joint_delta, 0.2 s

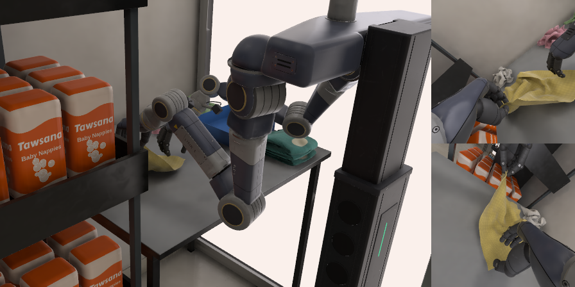R joints 5 40 -37 68 52 -71 -47, 530 39 842, 2 6 -100, 27 96 6, 40, tips 15 19 124, 21 74 126, 3 74 125, -12 75 122, -27 77 109. L joints -10 7 21 123 4 -82 -8, 465 247 942, 21 1 -98, -98 -6 -21, 0, tips 16 -42 122, 22 -57 125, 4 -58 124, -12 -54 122, -27 -55 110. Torso joints 593. Base. Camera -534 972 1560, 62 -65 -44, -70 -71 6

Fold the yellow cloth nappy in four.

R496495500483506512478502t500499500i500501500m500501500r500501500l500501500 L500500500500500500500499t501488495i499509497m500503499r500500500l500500500 B500500500
